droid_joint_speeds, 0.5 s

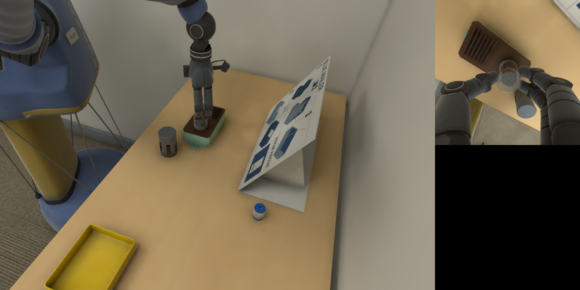R joints -29 132 32 128 -63 24 -118, 584 -359 116, 0 -1 -100, 8 -100 1, 35, tips 0 -28 175, 15 29 178, -15 29 177. Torso joints 498. Base. Camera 524 -1115 686, 12 71 -69, 99 -12 5

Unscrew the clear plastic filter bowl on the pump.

[0.04, 0.04, -0.07, 0.01, 0.06, 0.02, -1.43, 0.87, 0.000, -0.024, 0.011, 0.000, 0.019, 0.007, 0.000, 0.019, 0.007, 0.000, 0.000, 0.000, 0.000]
